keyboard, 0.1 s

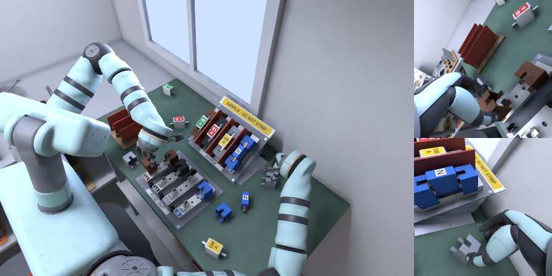R 218 728 482, -14 99 3, 26 1 97, 45, tips 13 10 104, 17 68 105, 3 68 105. L -198 710 518, -3 98 -19, 65 -13 -75, 33, tips 13 -16 104, 18 -61 105, 3 -61 106. Base. Camera 803, 0 76 66, 100 0 0

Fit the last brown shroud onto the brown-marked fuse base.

R> a1 f6 z6 thumb 0 -2 0 index 0 2 0 middle 0 2 0 L> a1 f3 k1 x15
